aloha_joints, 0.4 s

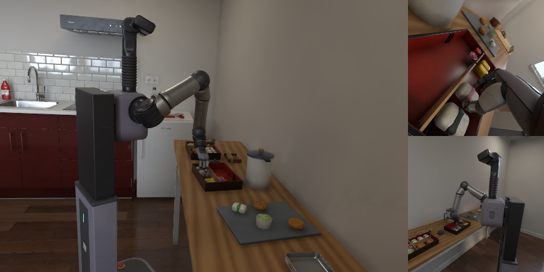R joints 125 4 17 114 120 57 -4, 372 -175 38, 0 0 -100, -38 -93 0, 23, tips 13 15 104, 12 63 105, 5 36 60, -8 34 53. Torso joints 820. Base. Camera -490 -1211 557, 61 75 -25, 78 -62 7
[2.186, 0.067, 0.303, 1.992, 2.097, 1.000, -0.069, 0.28, 0.013, 0.015, 0.104, 0.012, 0.063, 0.105, 0.005, 0.036, 0.060, -0.008, 0.034, 0.053, 0.820, 0.000, 0.000, 0.000]

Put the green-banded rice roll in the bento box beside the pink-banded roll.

[2.295, 0.226, 0.244, 2.130, 1.987, 0.777, -0.080, 0.28, 0.012, 0.014, 0.104, 0.012, 0.064, 0.105, 0.005, 0.036, 0.062, -0.008, 0.034, 0.055, 0.820, 0.000, 0.000, 0.000]
